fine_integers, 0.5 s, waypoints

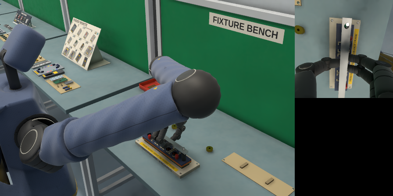R 562 -225 78, -5 1 -100, -99 -13 5, 14, tips 0 -19 158, 15 18 160, -15 18 159. Base. Camera -38 -1177 927, 41 77 -49, 87 -50 -5
56175,-22519,7832,23454,-20500,-648,1433,0,-1913,15768,1517,1779,15956,-1517,1761,15906,0,0,0

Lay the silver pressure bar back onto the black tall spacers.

56138,-22576,7260,23462,-20509,-660,17,0,-1181,15435,1517,1092,15652,-1517,1031,15502,4,55,1
